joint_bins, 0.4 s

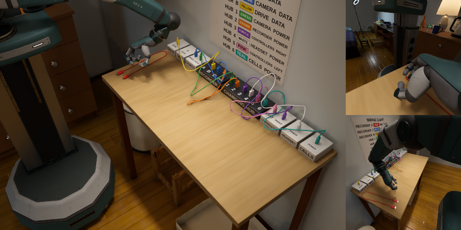R joints -72 81 48 101 -130, 240 436 83, 33 -48 -81, -82 -57 1, 12, tips 17 27 106, 18 65 108, 6 43 74. Torso joints 699. Base. Camera 1324 -58 897, -63 38 -68, 56 83 -5

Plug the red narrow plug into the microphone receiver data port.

130 129 126 129 126 33 128 128 128 128 128 128 128 128 128 128 89 128 129
